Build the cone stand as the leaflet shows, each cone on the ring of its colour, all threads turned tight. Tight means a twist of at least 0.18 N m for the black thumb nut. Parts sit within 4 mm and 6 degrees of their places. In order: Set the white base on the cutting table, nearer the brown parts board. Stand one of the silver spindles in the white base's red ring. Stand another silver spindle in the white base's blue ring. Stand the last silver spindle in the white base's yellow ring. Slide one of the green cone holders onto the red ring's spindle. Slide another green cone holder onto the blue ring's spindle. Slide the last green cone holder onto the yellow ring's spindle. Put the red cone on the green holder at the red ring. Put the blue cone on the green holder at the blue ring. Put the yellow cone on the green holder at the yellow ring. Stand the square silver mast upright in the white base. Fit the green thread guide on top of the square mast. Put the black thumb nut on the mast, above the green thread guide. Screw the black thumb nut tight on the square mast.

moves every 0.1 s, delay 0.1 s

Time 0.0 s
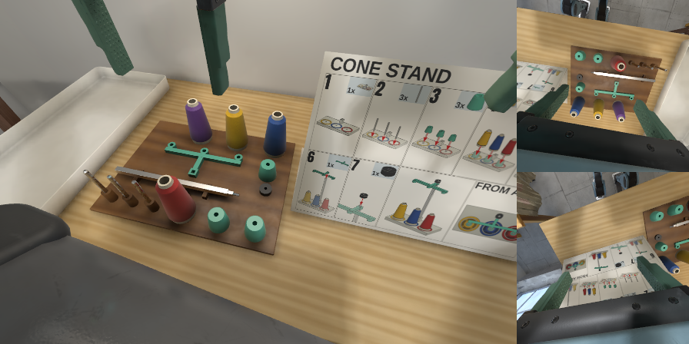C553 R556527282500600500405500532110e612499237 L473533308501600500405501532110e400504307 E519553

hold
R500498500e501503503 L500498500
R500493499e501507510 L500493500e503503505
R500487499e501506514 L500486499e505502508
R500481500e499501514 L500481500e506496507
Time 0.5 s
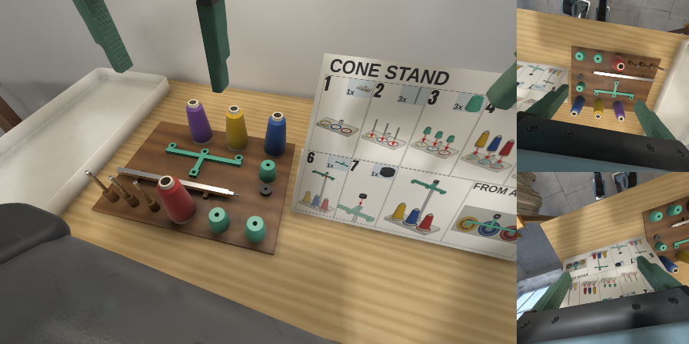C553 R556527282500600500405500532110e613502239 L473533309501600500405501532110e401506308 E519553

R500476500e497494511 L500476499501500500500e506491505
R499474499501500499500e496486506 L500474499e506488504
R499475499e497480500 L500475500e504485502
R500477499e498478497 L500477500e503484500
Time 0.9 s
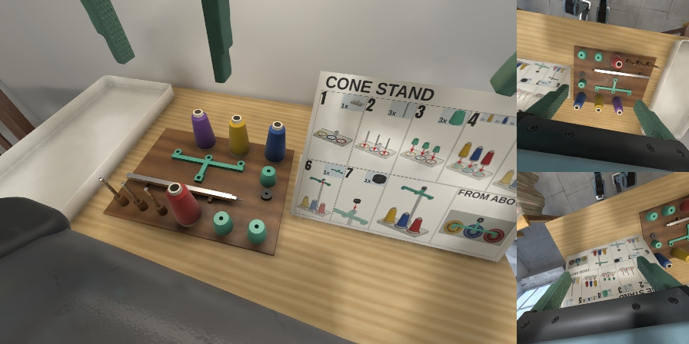C553 R557525285500600501405500532110e612509246 L474531311501600501405500532110e405511313 E519553

R500480500e498480497 L500480499e502485500
R500480500e498480497 L500480499e502485499
R500479500e498480497 L500480500501500500500e501484499
R500479499e498479496 L500479500e501483498
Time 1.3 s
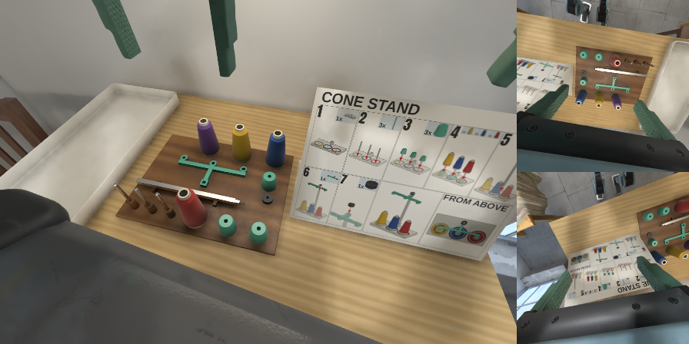C553 R558525287501600501405500532110e612509248 L475531314501600501405500532110e407514316 E519553

R500480499e498480496 L500479499e500482497
R500481500e498481496 L500481499e500483497
R500480500501500500500e498480496 L500480500e500482496
R500478500e497478494 L500478500e499479494
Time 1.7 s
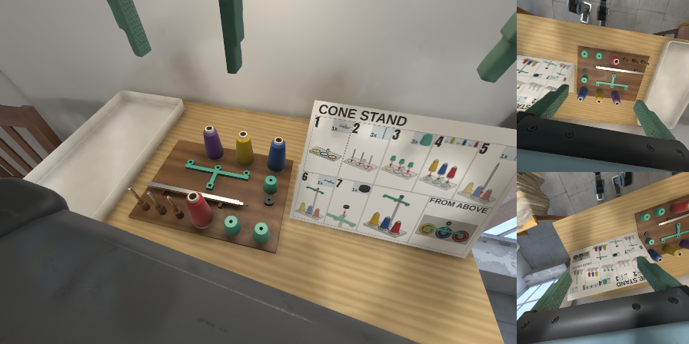C553 R559526292501600501405500532110e613510250 L476533318501600502405500532110e409516319 E519553

R500479500e496479494 L500480500e498479494
R500482500e496481495 L500483500e499482493
R500485500499500500500e495482493 L500484501e499482492
R501488502e495481491 L501487501499500500500e498482490
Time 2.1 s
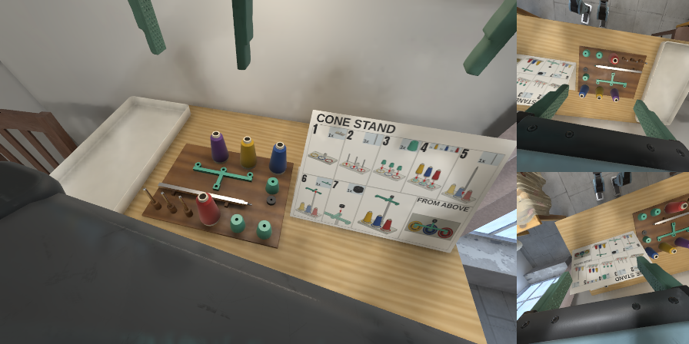C553 R562529298501600502405500532110e614512255 L479535325501600502405500532110e411519323 E519553

R501496503499500501500e497489494 L501496502e499490493
R501503503499500501500 L501503503499500500500
L501504503499500500500
hold
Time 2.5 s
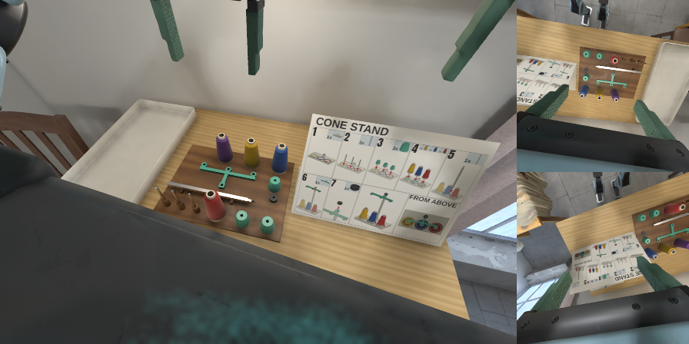C553 R564534305499600500405500532110e615514258 L481541331500600500405500532110e413521326 E519553

hold
hold
B500500499
B500500495
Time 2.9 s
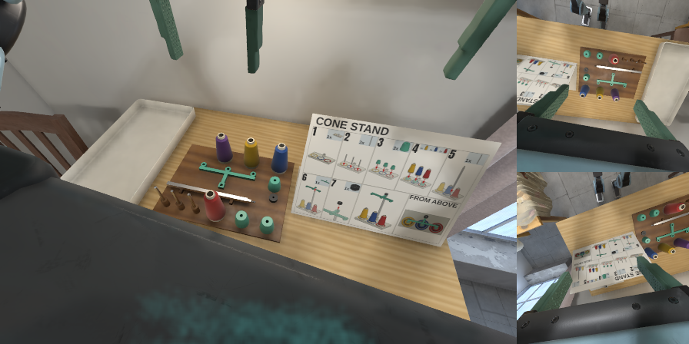C553 R564534305500600500405500532110e615514258 L481540331501600500405501532110e413521326 E519553

L500499500 B501499488
B501499480
B501499472
B501498464
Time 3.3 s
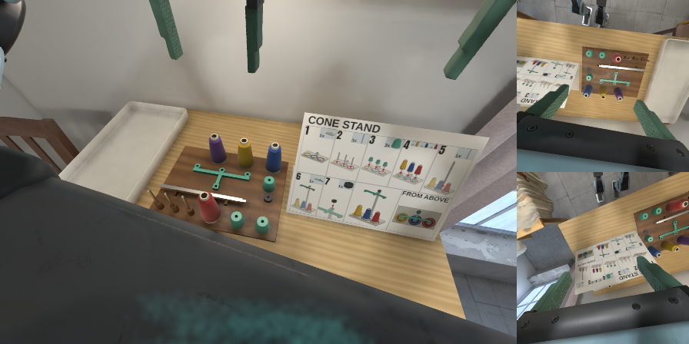C553 R564533305500600500405500532110e614514259 L481540331501600500405501532110e412521325 E519553

B502497457
B503497450
B503497444
B502497438
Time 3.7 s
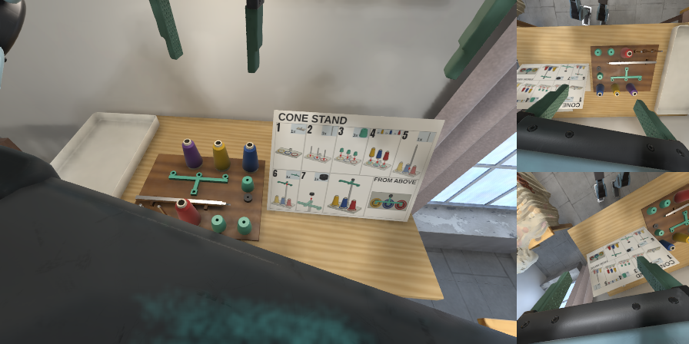C553 R564533305500600500405500532110e613514260 L481540331501600500405501532110e411521324 E519553

B502497434
B503496429
B504496424
B504496421
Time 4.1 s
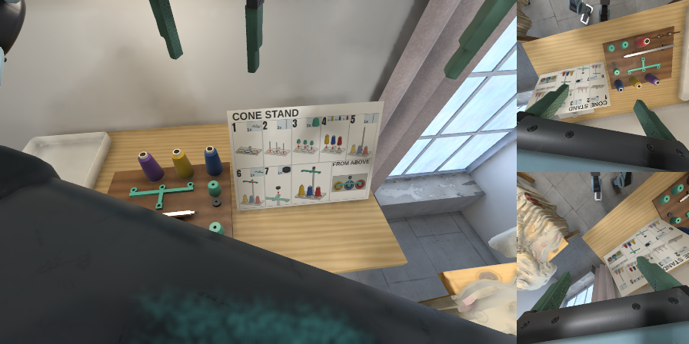C553 R564533305500600501405500532110e613514261 L481539331501600500405501532110e410521324 E519553

B503495418
B503495417
B504495415
B504496415
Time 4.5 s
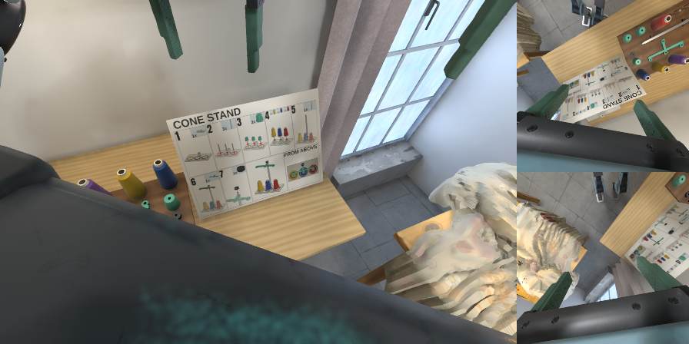C553 R564533305500600500405499532110e613514262 L481539331501600500405501532110e409521323 E519553

B503496416
B503495417
B504495419
B504496423
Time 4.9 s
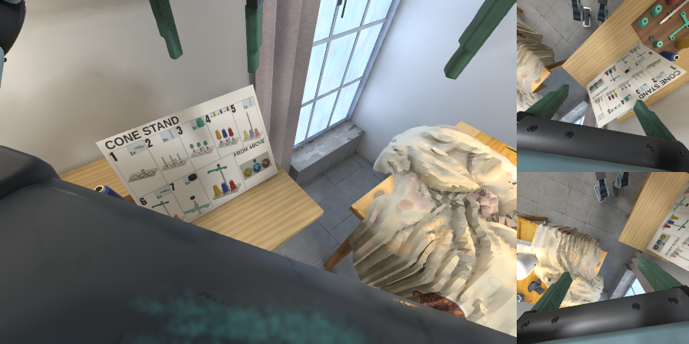C553 R564533305500600500405500532110e613514261 L481540331501600500405501532110e410521323 E519553

B503496425
B503496429
B503497435
B502497440
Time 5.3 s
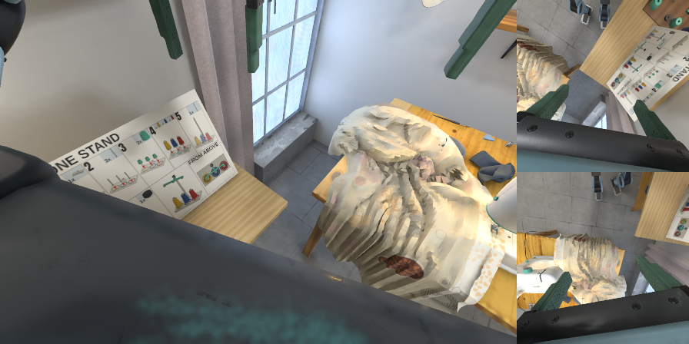C553 R564533305500600500405499532110e613514261 L481540331501600500405501532110e410520324 E519553

B502497446
B502497452
B502498459
B502498466
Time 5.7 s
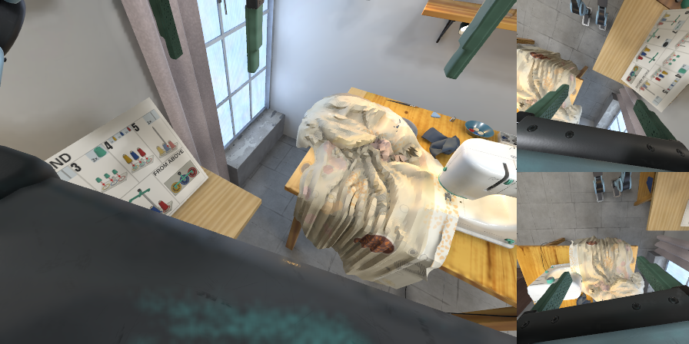C553 R564533305500600500405499532110e614514260 L481539331500600500405500532110e411520325 E519553

B501499474
B501499482
B501499490
hold
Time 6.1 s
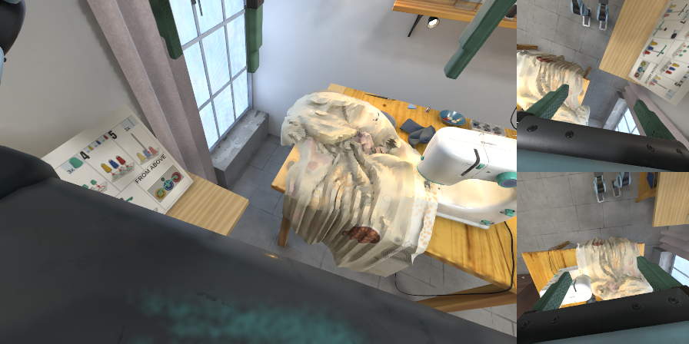C553 R564533305500600500405499532110e614514258 L481539331501600500405500532110e413520326 E519553

hold
hold
hold
hold
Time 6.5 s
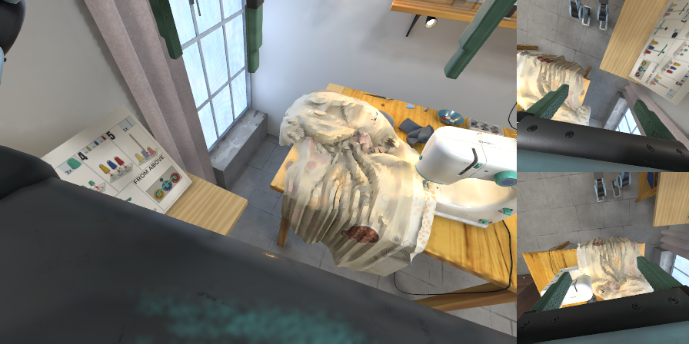C553 R564533305500600500405500532110e614514258 L481539331501600500405501532110e413520326 E519553

hold
E505497
E527486
E558468
E589452
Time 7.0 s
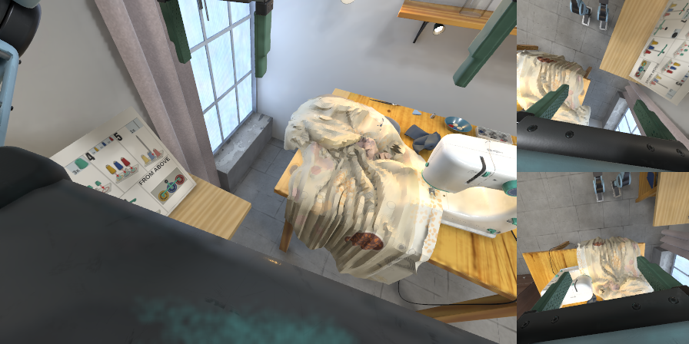C552 R567534301500600500407500537110e616514251 L486540331501600500407501537110e418521330 E522551

E606442
E603444
E579457
hold
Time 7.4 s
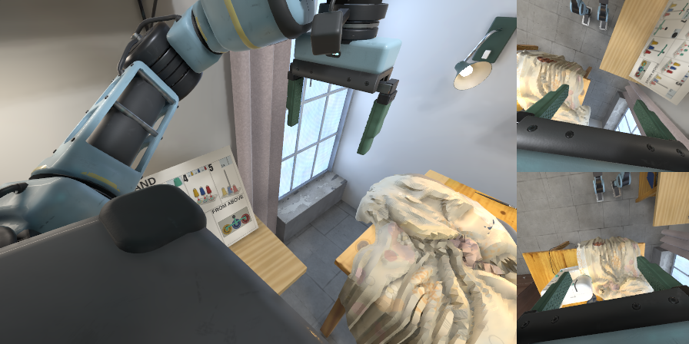C538 R589538264500600501431500572110e613518199 L527544325501600500430501572110e465525352 E546538

hold
hold
hold
hold
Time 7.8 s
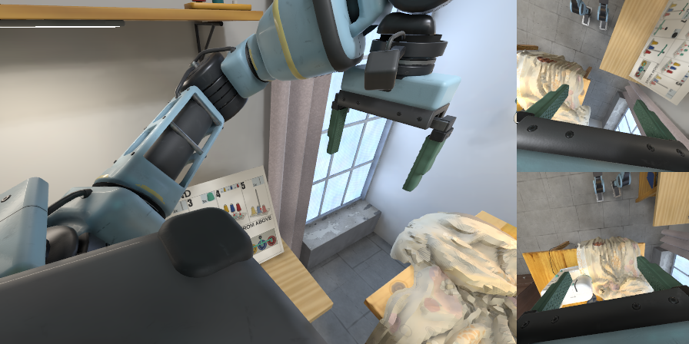C535 R592539253500600501439500579110e608520186 L537545321501600500439501579110e478526354 E553534

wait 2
L489508510501500499460e481500505
L478517520501501499460e461500509
L469523528501501498460e448501509
L466525531501501498463e445505507
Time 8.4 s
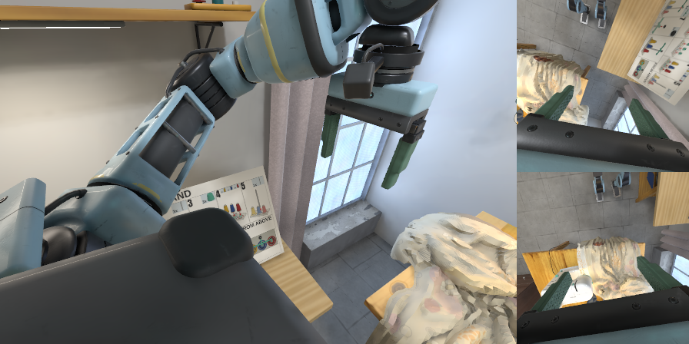C535 R592539253500600501439499579110e608520186 L533549325501600501439500579087e470526356 E553534

L466526532501501498500e448516506
L466526532501502498500e450523504
L466526532502502498500e452523500
L465526532502501498500
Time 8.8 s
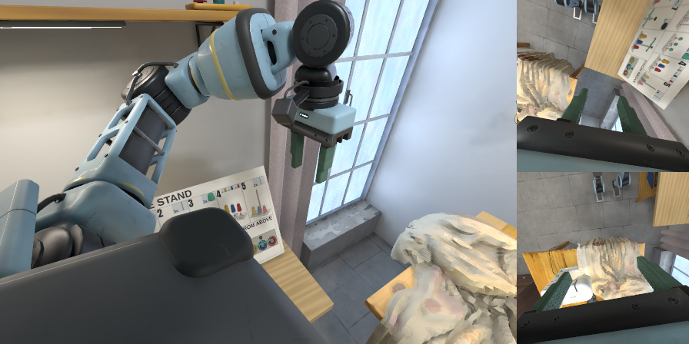C535 R592539253500600501439499579110e608520186 L519560338505600502441501581050e447532359 E553534

L465525532502501498500
L465526533501501498500
L466523533502501498500
L466521535502501498500
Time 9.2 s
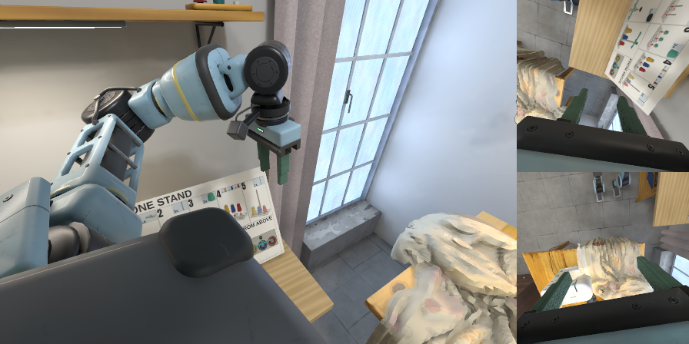C535 R592539253500600501439499579110e608520186 L504571352508600504442502582050e427542356 E553534

L465518537502501498500
L465516538502501498500
L465513540502502498500
L466510541502502498500
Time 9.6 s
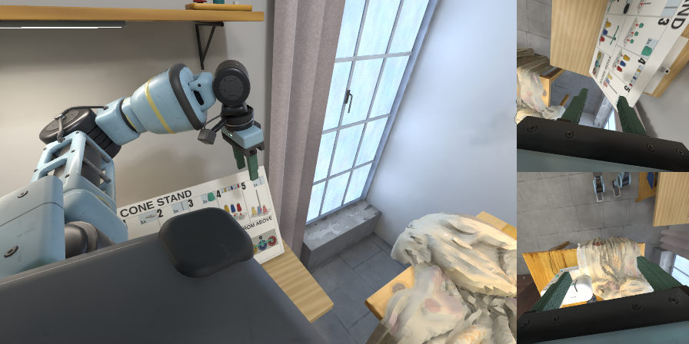C535 R592539253500600501439499579110e608520186 L489579368512599507444501583050e411549349 E553534

L467506541502501498500
L467503543502501498500
L468502543502501498500
L468503543502501498500
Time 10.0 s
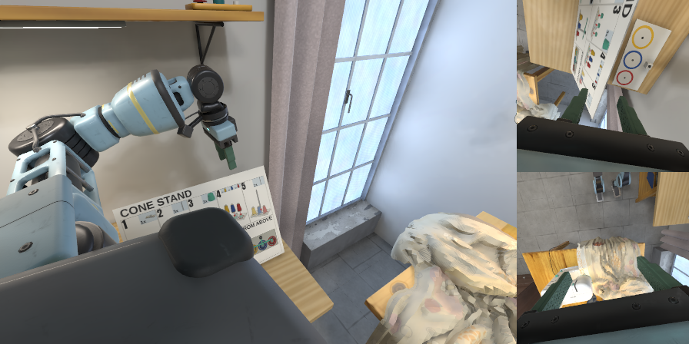C535 R592539253500600501439499579110e608520186 L474583386515598508446501584050e403551343 E553534

L468505544502501498500e498504500
L469508542502501498500
L471517540502501498500
L474527536502501499500
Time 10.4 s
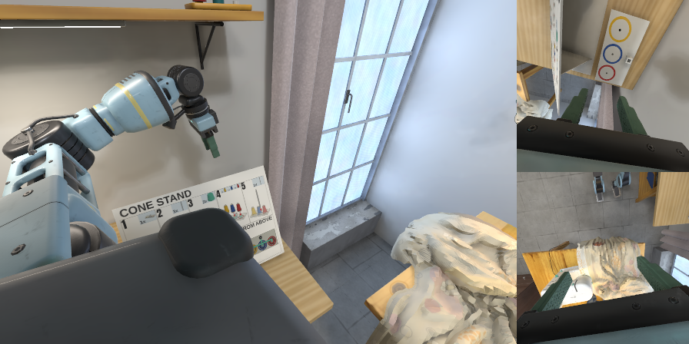C535 R592539253500600500439500579110e608520186 L460585404519598510447501585050e402551342 E553534

L480538528502501499500
L487545520502501499500
L493551513501501499500
L497554508
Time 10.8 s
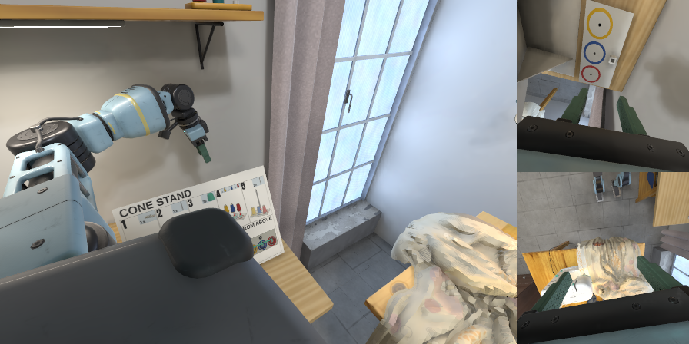C535 R592539253500600501439500579110e608519186 L450600416521597512448500586050e402552342 E553534

L498554505
L497553504
L498545503
L498535503
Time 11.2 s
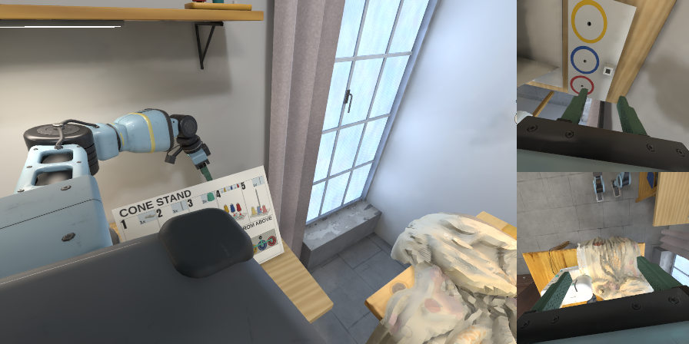C535 R592539253500600501439500579110e608519186 L449623419521597512449500586050e405553345 E553534

L499519501
L500506500
hold
hold
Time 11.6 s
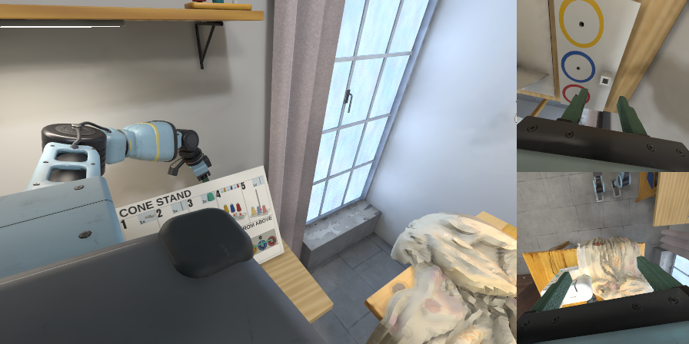C535 R592539253500600501439500579110e608519186 L448632420521597512449500586050e408554347 E553534

L503515503
L505530506
L504535506
L502533503
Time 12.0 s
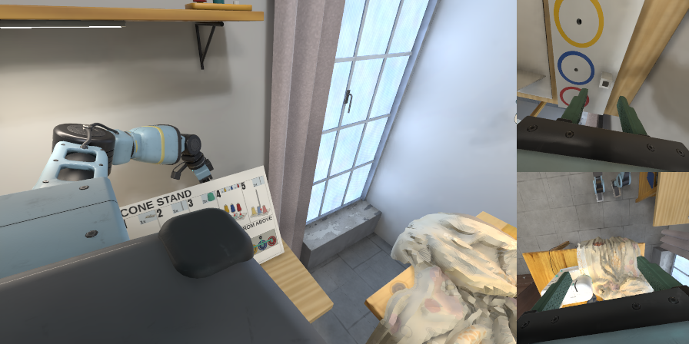C535 R592539253500600501439500579110e608519186 L450638421521597512449500586050e412555349 E553534

L500531500e517506509
L499529499
L500516501
hold
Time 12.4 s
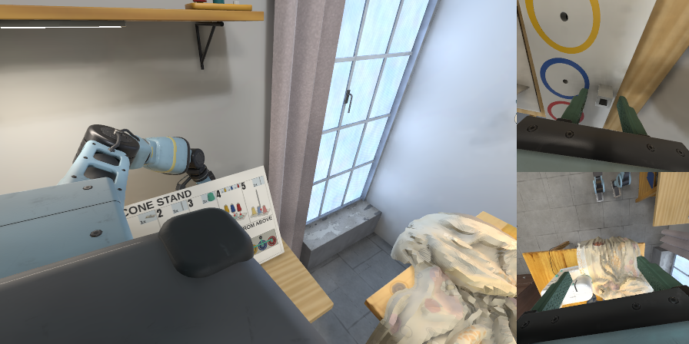C535 R592539253500600501439500579110e608519186 L450652422521597513449500586050e420558353 E553534

hold
hold
L500500500500500500460
L500500500500500500460
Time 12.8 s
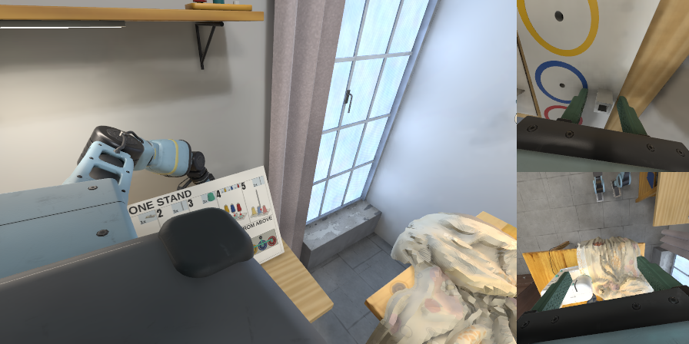C535 R592539253500600501439500579110e608520186 L450653422521597513449500586050e420559353 E553534

L500500500500500500460
L500500500500500500464
hold
hold
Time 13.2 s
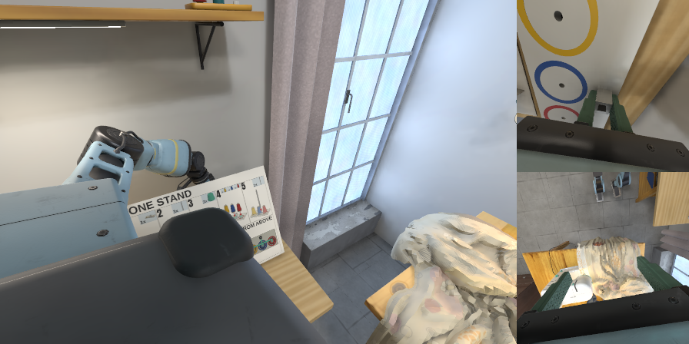C535 R592539253500600501439500579110e608520186 L450653422521597513449500586022e420559353 E553534

L501498499
L500489500
L501478500
L501468500
L502466498
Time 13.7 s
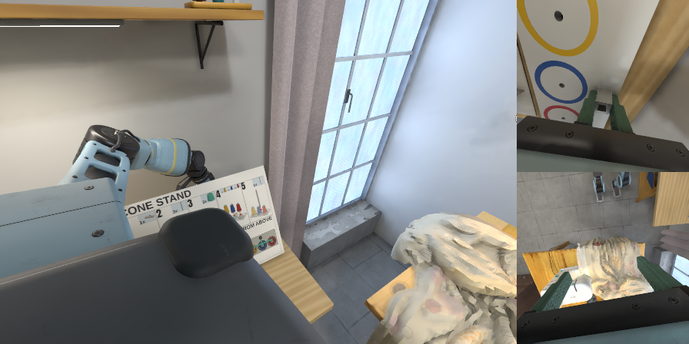C535 R592539253500600500439500579110e608519185 L450651422519597514449498586022e418557351 E553534

L500473498499499498500
L500484498
hold
hold
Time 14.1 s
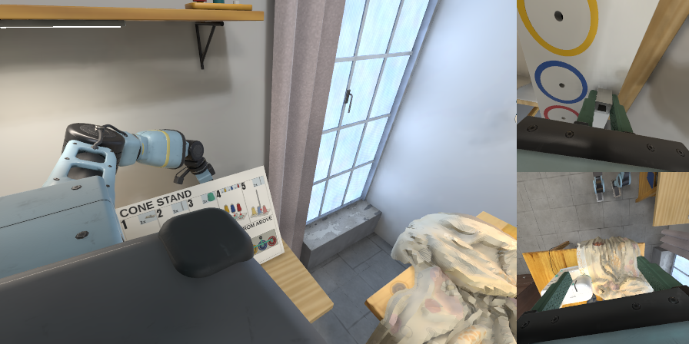C535 R592539253500600500439500579110e608519186 L450642422520597514449498586022e414555350 E553534

hold
L500494498497500498500
L501486498
L501473498
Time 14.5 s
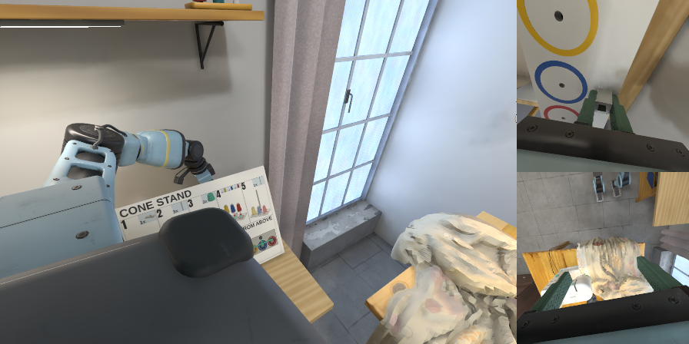C535 R592539253500600500439500579110e608519186 L450642422520597514449498586022e414555350 E553534

L502458498
L500449498
L501445498
L501445498
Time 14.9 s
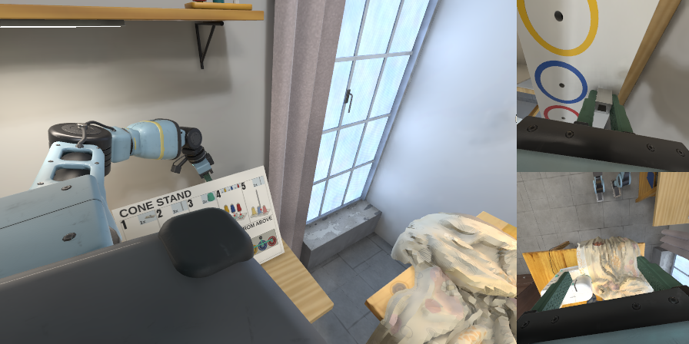C535 R592539253500600500439500579110e608519186 L450629422520597513449499586022e409553347 E553534

L501445499
L501444499
L502443498
L503443498
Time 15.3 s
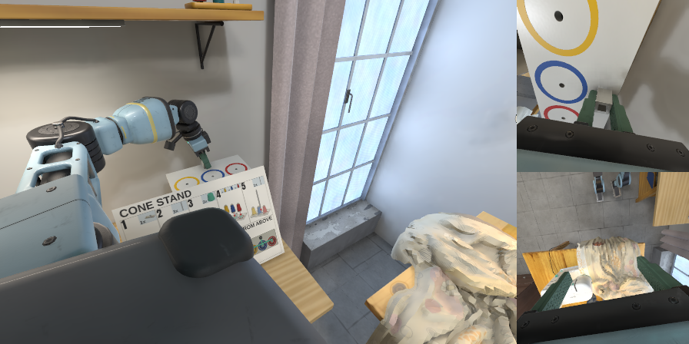C535 R592539253500600500439500579110e608519186 L450607422520597513449499586022e406552345 E553534

L506445495
L511447489
L520454479499502498500
L529464469499507498500
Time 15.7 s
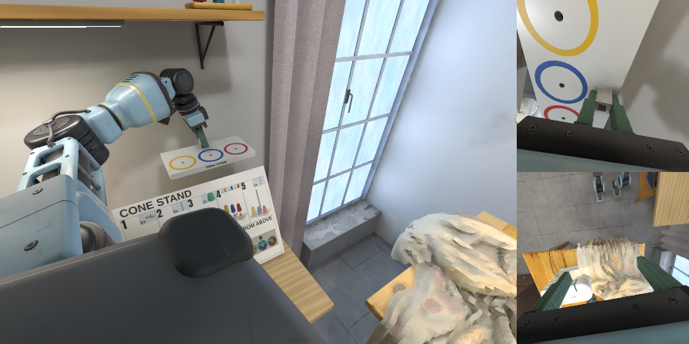C535 R592539253500600500439500579110e608519186 L451586420520597513448499586022e408550346 E553534

L536475461498511499500
L538486457498512499500
L540494456498512499500
L540497455497512498500
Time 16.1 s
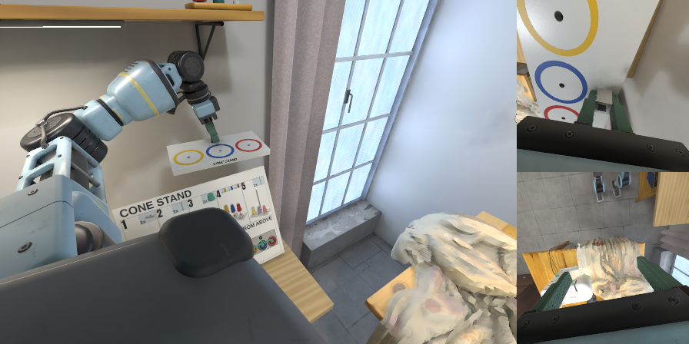C535 R592539253500600500439500579110e608519186 L465577406521597511460498591022e406549345 E553534

L541496455497512499500
L541496455497513499500
L541496455498513499500
L540496455497513498500
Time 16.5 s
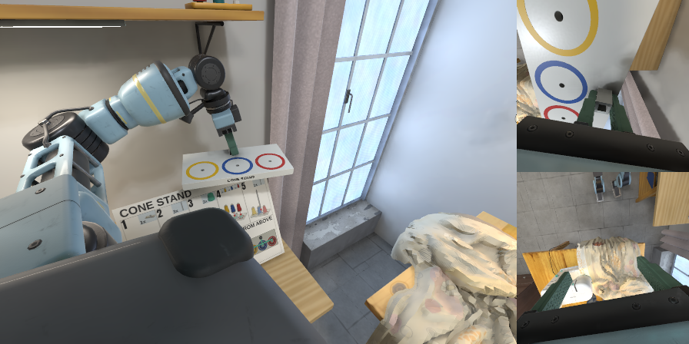C535 R592539253500600500439500579110e608519186 L482577388523597507476499597022e408549346 E553534

L539496456497512499500
L537496459497511499500e520494512
L532496465498510499500e518493511
L525495471498508499500e516492509
